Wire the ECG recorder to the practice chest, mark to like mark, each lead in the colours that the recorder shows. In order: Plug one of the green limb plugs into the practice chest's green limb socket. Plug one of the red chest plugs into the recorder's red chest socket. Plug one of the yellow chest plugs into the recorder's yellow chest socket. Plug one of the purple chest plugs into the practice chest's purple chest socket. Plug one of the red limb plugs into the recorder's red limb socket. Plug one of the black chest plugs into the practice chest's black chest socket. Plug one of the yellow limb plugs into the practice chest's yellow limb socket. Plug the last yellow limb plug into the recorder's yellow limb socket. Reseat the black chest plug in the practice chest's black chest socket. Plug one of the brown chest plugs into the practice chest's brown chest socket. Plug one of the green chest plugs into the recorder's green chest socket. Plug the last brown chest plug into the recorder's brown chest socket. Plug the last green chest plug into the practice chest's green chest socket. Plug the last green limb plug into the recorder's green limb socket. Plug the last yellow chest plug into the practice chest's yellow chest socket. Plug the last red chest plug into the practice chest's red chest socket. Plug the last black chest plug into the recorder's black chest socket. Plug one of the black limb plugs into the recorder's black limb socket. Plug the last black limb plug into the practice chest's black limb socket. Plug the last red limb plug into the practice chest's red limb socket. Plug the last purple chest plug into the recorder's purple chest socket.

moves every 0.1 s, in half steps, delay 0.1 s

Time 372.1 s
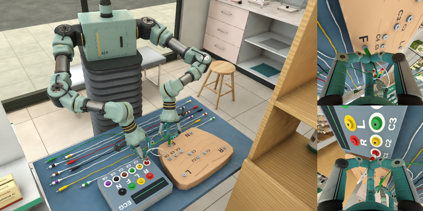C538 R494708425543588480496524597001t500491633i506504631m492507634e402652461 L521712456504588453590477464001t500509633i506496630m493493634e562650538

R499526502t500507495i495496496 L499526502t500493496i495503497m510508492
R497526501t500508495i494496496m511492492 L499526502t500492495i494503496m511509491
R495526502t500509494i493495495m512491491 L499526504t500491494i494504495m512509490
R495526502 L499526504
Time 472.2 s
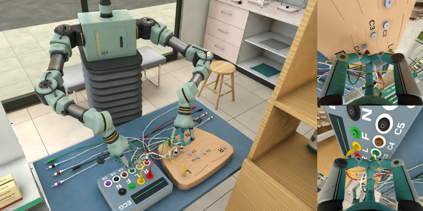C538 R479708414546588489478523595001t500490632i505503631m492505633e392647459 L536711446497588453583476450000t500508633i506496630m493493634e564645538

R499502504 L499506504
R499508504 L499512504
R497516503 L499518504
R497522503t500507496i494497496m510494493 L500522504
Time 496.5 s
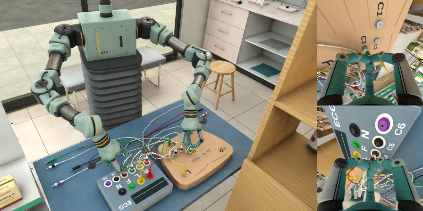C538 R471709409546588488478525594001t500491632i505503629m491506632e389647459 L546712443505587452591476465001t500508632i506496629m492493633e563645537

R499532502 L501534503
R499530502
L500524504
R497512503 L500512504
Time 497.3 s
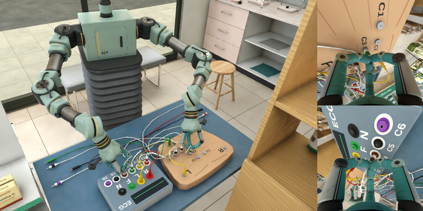C538 R471710409546588488478524595001t500491632i505504629m491506632e389648459 L546713443505588453591476465001t500508632i506496629m492493633e562646537

hold
R497498503t500507495i496497496m509493493 L499498504t500493496i496503497m510509492
R497496503t500501497i502500499m503497496 L499496504t500500498i501500500m503504496
R497494503t500494499i508504502m496501499 L499494504t500507500i507496502m495500499
R497492503t500491500i510505503m493503500 L499492504t500509501i510495503m492498500
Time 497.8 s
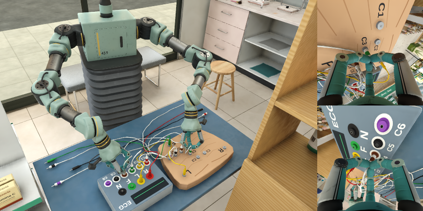C538 R471710409546588488478524595002t500491632i505504629m491506632e389648459 L546713443505588453591476465002t500509632i506496630m492493633e563645537

R495486502t500491501m493503501 L498486506t500509501m492497500
R490480505t500496501i505503502 L497480512t500504500
R479470509m498501501 L498472523m498499500
R467464513 L498466533
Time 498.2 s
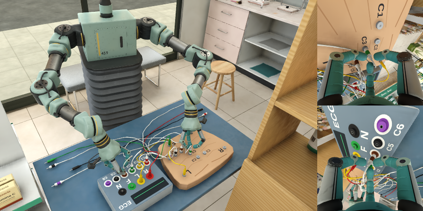C538 R470708409545588488478524595019t500482632i514508632m484509632e388647459 L546712444505588453591476465020t500518633i515492632m485491632e563645538

R444460521499500502500 L498462553
R426460529499496504500m501500500 L497462572502502501500
R411466536495486513500 L499468594507506498500
R405476540492478520500 L502474610515512495500
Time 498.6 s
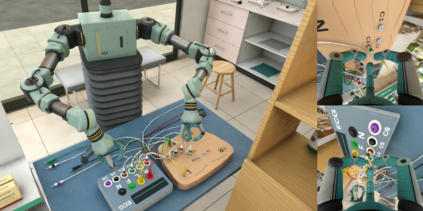C538 R463702411545589488478524594020t500482632i515509633m484509633e377643458 L546706451505588453591476465020t500518632i516491633m484491632e568641544

R408488541492472527500 L503484617523518492500
R414496537490470531500 L505490618528522489500e526460549
R424502535490468531500 L503498611532524491500e519460538
R430504530490468531500 L504500605532524489500
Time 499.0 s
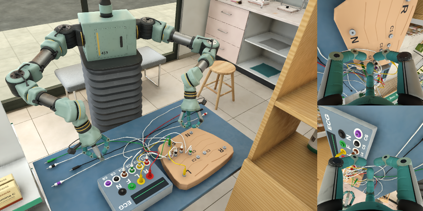C538 R447700418534593488461525589020t500482632i515509633m485509633e365637460 L546703471505592462586477455021t500518632i516491633m484491632e574636555

R434504530490468530500 L504502598532524489500
R437506529488468530500 L502502593533526487500
R441506530488468530500 L503504589533526487500
R441508528488468530500 L502506587535526488500
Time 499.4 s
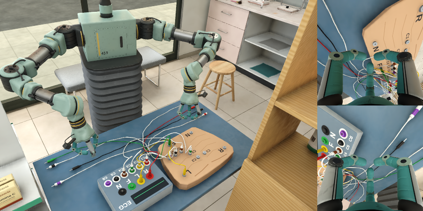C538 R435701423519597487441522577020t500482632i515509633m485509633e360632460 L547704489507598479577481439021t500518632i516491633m484491632e577630561

R441510528489468532500 L501506584534524490500
R444510527489468532500 L502508582534524490500
R444510527488470530500 L502508582532524489500
R444510527488470530500 L502508582533526487500
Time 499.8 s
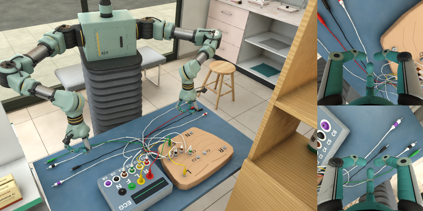C538 R424703427504598483423514563020t500482632i515509633m485509633e357628461 L548705504512599498565490425021t500518632i516491633m484491632e577627562

R441512528488468530500 L501508584533526487500
R443514531488468530500 L500510586533526487500
R441518530488468530500 L502514589532526489500
R441518530488470530500 L501516591532526489500
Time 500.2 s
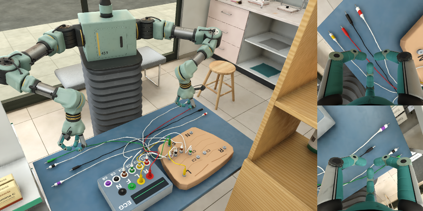C538 R414705432490596475412503546020t500482632i515509633m485509633e355625462 L549707518520597514552502415021t500518632i516491633m484491632e577625562

R438522531490470531500 L501520595532524489500
R436526533490470531500 L502524600533524487500e496502483
R429534532488468532500 L504534605530524488500
R427542533488468530500 L504540605528522489500
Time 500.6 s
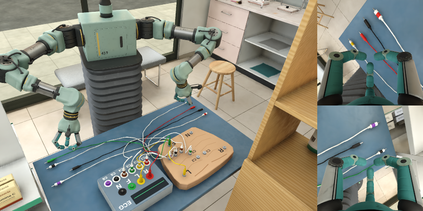C538 R403709437479592466405489530020t500482632i515509633m485509633e353623463 L550711535530591529540515410021t500518632i516491633m484491632e577625562

R431550529490474526500e497514501 L506548595523516492500
R438558525492480520500e524496488 L505550579515510495500
R453560516495488513500e546484482 L506550556508506497500
R467554506e549484480 L507548537
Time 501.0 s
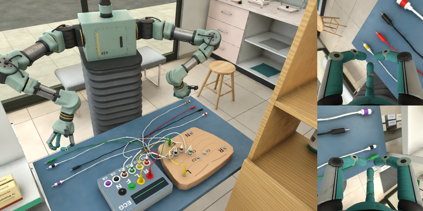C538 R391718441471585456404475515020t500482632i515509633m485509633e352625463 L551719552538584537531527409021t500518632i516491633m484491632e577629561

R482536502e535498488 L505534519
R491518501e517502494
L499502504
hold
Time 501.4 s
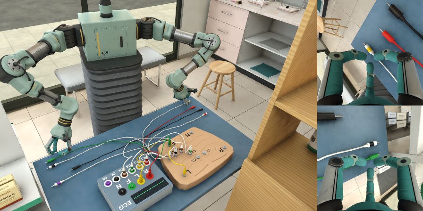C538 R387725442470584454405473513020t500482632i515509633m485509633e359623461 L552725556539584538530528409021t500518632i516491633m484491632e577634563

hold
R493512491502496501500t500502500i498499500m501499500 L503514508500502500500t500498500i498501500m502501500
R488526480502492501500t500502499i497498498m503498498 L508528512500504500500t500498499i497501498m503502498
R487534478t500502500i499499500m501499500 L511536515500504500500t500498500i498501500m502501500
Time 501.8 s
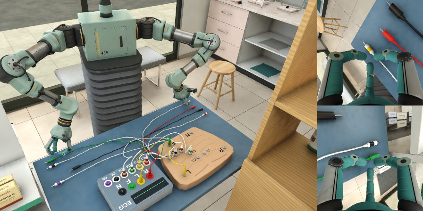C538 R387726441470584454405473512019t500482632i515509633m485509633e359623461 L552726556539584538530527408020t500518632i516491633m484491632e577634563

R490530483t500502499i496498498m504498498 L510530513t500497499i496502498m503502498
R495522491t500499501i501500501m499500501e505512498 L507522509t500501501i501500501m499500501
R497516497t500500501i501500501m499500501e512510496 L502516505t500501501i501500501m500500501
Lt500501501
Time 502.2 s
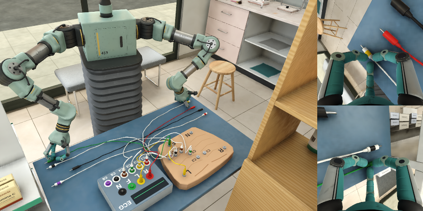C538 R385732438471584454404472509014t500484632i512507631m488507631e358627461 L554732558540584537528528408014t500515632i512493632m487493631e577637564

R497506501 L499506502
Rt500499501 Lm499500501
R497506501502500501500t500503501i496498500m503498500 Lt500496501i496502500m503502501
Rt500504500m504497500 Lt500495501i495502500
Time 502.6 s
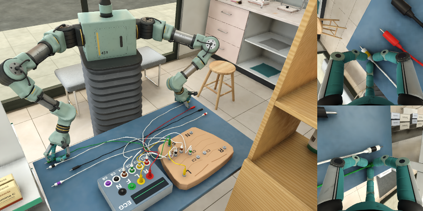C538 R385732438472584454404473509015t500485632i514508633m487508632e359627461 L554732559540584537528527408015t500515632i514493633m487492632e577638564

Rt500505500i495498500 Li498501500m504503500
Rt500504500i499501500m499499500 Lt500495500i500499500m504504500
Rt500501499i497500498m502498498 Lt500500499m504504499
Rt500503498i493498496m506496496 Lt500498498i496502498m503503497
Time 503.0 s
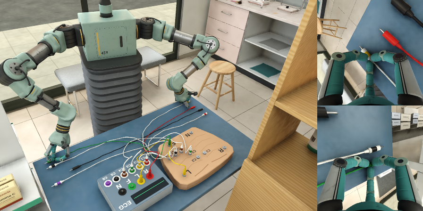C538 R385732438472585455404473509010t500489633i513506633m488508633e359627461 L554732558540584537528527408009t500511633i513493632m491493633e576638564

R495504502i492497495m507495496 Lt500496497i494504497m504504496
R495498502t500504498i491497496 L499498502
R495494502t500504497i491497496m508494495 L499492502
R495484502t500504497 L499484502
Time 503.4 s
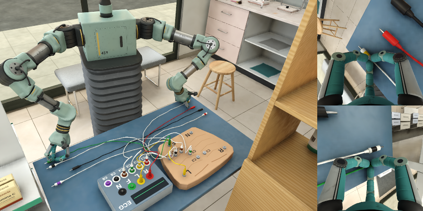C538 R385732438472584455404472509008t500490632i511504631m489508633e359627460 L554733558540584537528527408006t500511632i511494631m492494633e576638564

R497474503498500499500t500505497i492498496m510494493 L499474504
R498464506i492499496m511493492 L497464503i498501500m505505496
R499460508i495499498m507495496 L496460500t500495497i497501499m506505495
R501460509m507495495e484486507 L494460498t500496498i499500500m504504496
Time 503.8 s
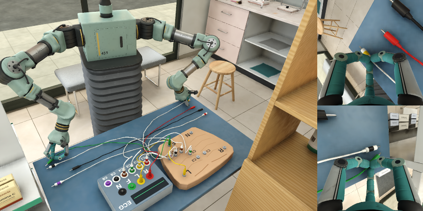C538 R385729438472584454404473509002t500491631i507503630m491506632e358625461 L554729559540584537528527408003t500509632i507496630m492494633e577636565

R503466508e487490506 L495466496t500495497i498501499m506505495
R502478505t500505497e490498505 L494478498i499501500m505505496
L496488499i498502499m506506495
Lt500494496i497502498m507506494
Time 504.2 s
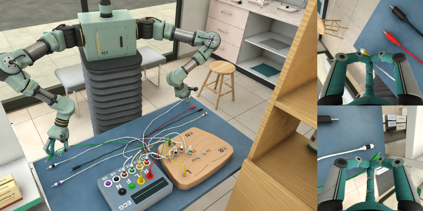C538 R385724439472584454404473509002t500491632i506503630m492506632e355622462 L553724558540584537528527408002t500509632i506496629m492493633e578632565

hold
hold
R510482497e497500501 L500486489i497502498
R523466492499504497500e490496503 L499474476497500501500
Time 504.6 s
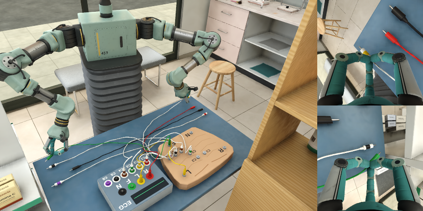C538 R385723439472584454404473509001t500491632i506503630m492506632e355622462 L553723558540584537528528408002t500509632i506496629m492493633e578632565

R544448481502510490500e485494505 L501462455495496502500
R558438473505518483500e492492503 L499458442490492505500
R572438466508526475500 L502456423485488505500
R577444464509530471500 L501456410480484507500
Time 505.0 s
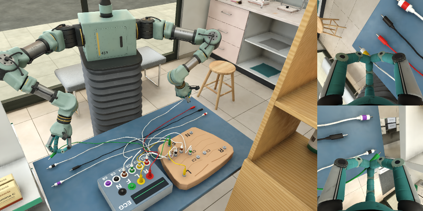C538 R393715435474587457403479515001t500491632i506503630m492506632e353621463 L553717550538586535530525408002t500509632i506496629m492493633e578628564

R579454462508530469500 L503458400477482508500
R577462464508532469500 L502462397474480511500
R572468466508532469500 L502468397472478511500
R568472469510532469500 L501472399470476512500
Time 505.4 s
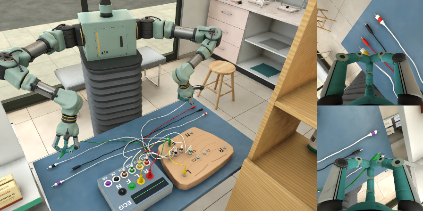C538 R407708429483593466406495533001t500491632i506503630m492506632e355620462 L553711532529592527539514409002t500509632i506496629m492493633e577624563

R566476470510532469500 L501476404470476512500
R566478470508532469500 L503480406470476512500
R564482469508532469500 L504482409470476510500
R564482469508532469500 L503484411468476509500
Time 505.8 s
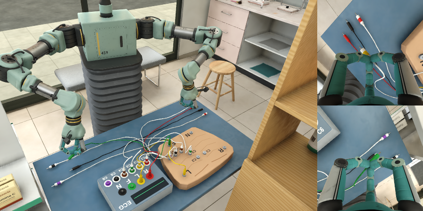C538 R419704424494596474414509550001t500491632i506503630m492506632e359621460 L554708515520597514552502414001t500509632i506496629m492493633e577624562

R561486470509532467500 L500484412468476511500
R561486470509532467500 L500486412470476512500e495512485
R560488472508532469500 L500486412470476512500e494514483
R561486470508532469500 L502488413470476512500e493514480
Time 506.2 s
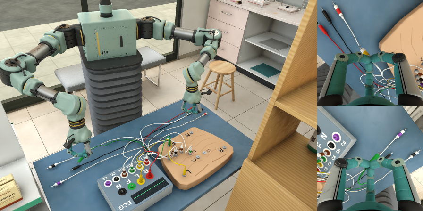C538 R430702418508597479428521567001t500491632i506503630m492506632e363625459 L554705498513599498564491423001t500509632i506496629m492493633e577626561

R563488471508532469500 L500490412470476512500e492520477
R563490471510532469500 L501490410470476512500e491522475
R564490469508530469500 L500490408470476512500e487524467
R566490470508530469500 L501490404468476509500
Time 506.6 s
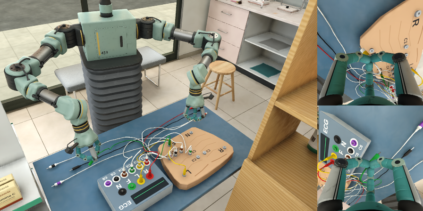C538 R442700413522596482447528580001t500491632i506503630m492506632e367630458 L554704482507598482575483436001t500509632i506496629m492493633e575629557

R568490469508532469500 L501490399468476509500
R573490468508532469500 L500492397470476510500t500494496i496502498m508507494
R576492465508532469500 L500492392472478511500i497502498m507507494
R581494463508532469500 L500496392475480509500
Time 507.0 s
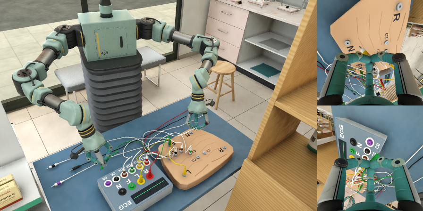C538 R455699407536591481469531590001t500491632i506503630m492506632e374635457 L554703464505594466584478451001t500509632i506496630m493493633e573633551

R589496460510532469500 L500498392476482508500t500493496i495503497m508507493
R597498456510530469500 L500502397480486507500t500492495i494503496m509508492
R596502458507524477500 L500504408485490505500i493504495m511509491
R588508462502516484500t500506496i494497496m508494493 L499508420t500491494
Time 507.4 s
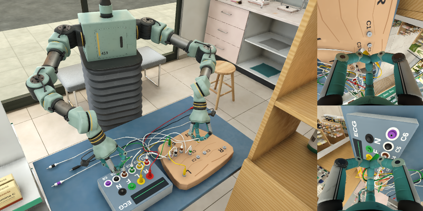C538 R471699399548585479491529595001t500491632i506503630m492506632e386640457 L555703445504589455590477463001t500508632i506496630m493493633e567638541

R569516471t500507496i493497496m509493493 L498514439t500493495i495503496m509508492
R548520482t500507495i492496495m510493492 L497518458t500494496i496502497m508507493
R524514492t500506496i493497496m509493493 L497512480
Rt500505497i495497497m507494494
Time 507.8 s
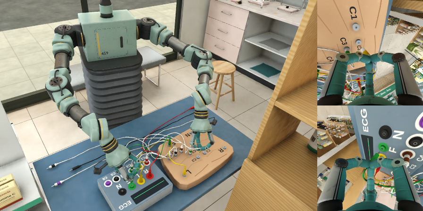C538 R483702393551583477497528596001t500491632i506503630m492506633e403644459 L555706434504588453591477464001t500508633i506496630m493493633e560642532

L497496501
hold
R496496505500502500500t500506496
hold
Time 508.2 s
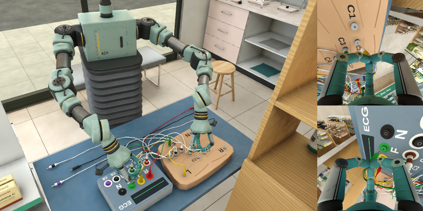C538 R484702393551583477498529596001t500491632i506503630m492506633e406644460 L555707433504588453591477465001t500508633i506496630m493493633e559642531

hold
hold
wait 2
R495496507
R494494509 L496496505
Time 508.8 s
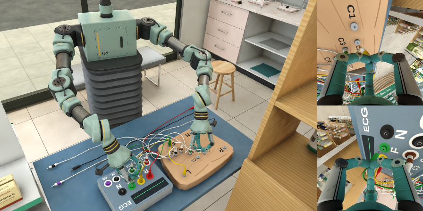C538 R484703393551583476498528596001t500491632i506503630m492506633e406644460 L555707433504588453591477465001t500508633i506496630m493493633e559642531

hold
hold
hold
R493504508 L502504505
R490510509 L504510506
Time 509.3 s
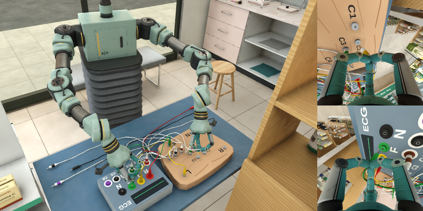C538 R483702394551583476498529596001t500491632i506503630m492506633e405644460 L555707434504588453591477465001t500508633i506496630m493493633e559642531

R494516510 L501514503
R501512509 L496514499
R505510509 L491512496
R506508507 L491510496
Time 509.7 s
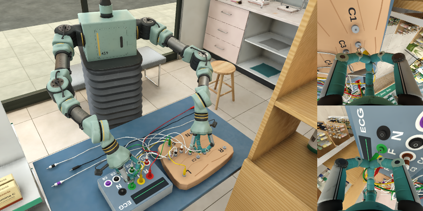C538 R483705394551583476498529596001t500491632i506503630m492506633e404645460 L555709434504588453591477465001t500508633i506496630m493493633e559644531

R506508507 L493506497
R504506506 L496504500
R496504505 L499502504
R486502503 L503502510
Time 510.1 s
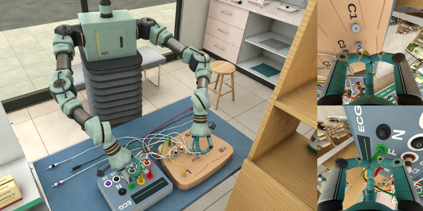C538 R484707395551583476498528596001t500491632i506503630m492506633e406646460 L554711433504588453591477465001t500508633i506496630m493493633e558645530

R484502502t500507496i494497496m508493493 L502500512
R484502502t500507495i493496495m509493492 L501500513
R485504505t500508494i492496494m510492491 L500500517t500493495i495503496m509508492
R485504505 L499500519t500492495i494504496m510508492
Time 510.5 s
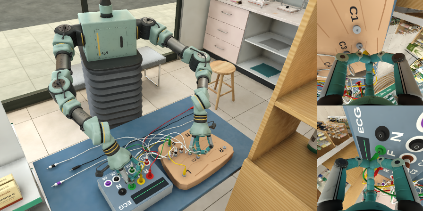C538 R483707395551583476498529596001t500491632i506503630m492506633e405647460 L555711434504588452591477465001t500508633i506496630m493493633e559645531

R483504504 L498500523t500491494i493504495m511509490
R483502504 L498500523
R485502505 L499500519
R490500505 L499500514
